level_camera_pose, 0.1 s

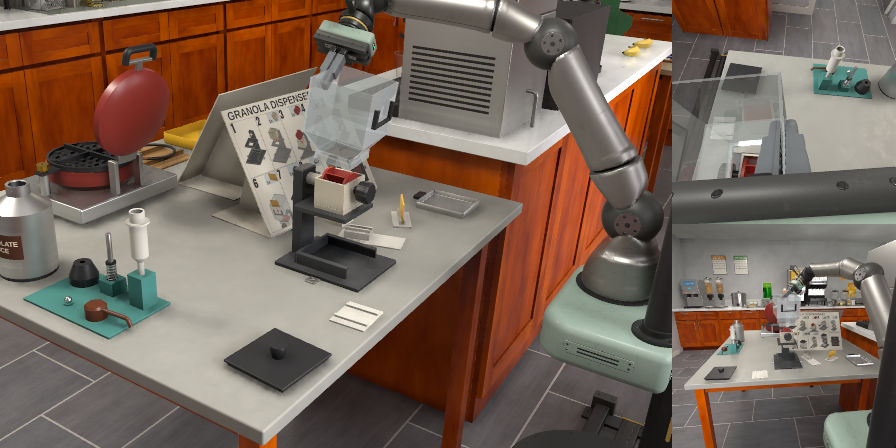R -11 322 1392, -41 66 -63, -89 -14 43, 3. Base. Camera 709, 2 41 91, 100 -4 0
R497580598459566437411486543003 B500500500

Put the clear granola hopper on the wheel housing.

R495585603459565436415497552000
